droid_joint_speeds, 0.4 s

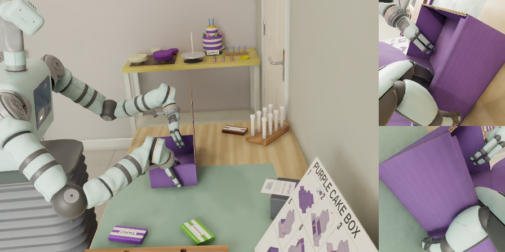R joints 40 37 -33 98 75 -71 -25, 537 -118 817, 37 -8 -93, 19 98 -1, 31, tips 14 16 104, 18 59 105, 3 60 105. L joints 41 25 -16 89 90 -93 -41, 551 108 850, 35 -6 -93, 6 100 -4, 32, tips 13 -17 104, 18 -62 105, 3 -62 105. Torso joints 231. Base. Camera 552 -1316 1533, 2 92 -40, 100 -6 -8

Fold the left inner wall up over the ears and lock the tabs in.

[0.03, 0.02, 0.00, 0.05, 0.02, -0.04, 0.06, 0.85, -0.002, 0.003, 0.000, 0.000, -0.001, -0.001, 0.000, -0.002, 0.001, 0.18, 0.27, 0.04, 0.14, 0.52, -0.36, 0.87, 0.38, 0.000, 0.012, 0.000, 0.000, -0.009, 0.000, 0.000, -0.009, 0.000, 0.001, 0.000, 0.000, 0.000]
